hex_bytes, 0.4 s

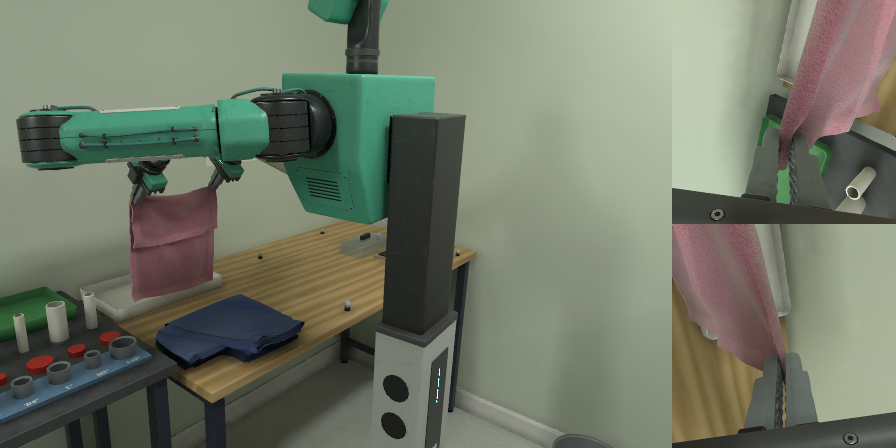R -372 330 1563, -51 77 38, -61 -64 47, 4. L -532 325 1354, -50 77 40, 61 64 -47, 9. Base. Camera 702, 1 27 96, 100 -3 0

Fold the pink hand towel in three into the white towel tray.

7C19198617F17F182BFC684C6B2885807833818F3E800800800
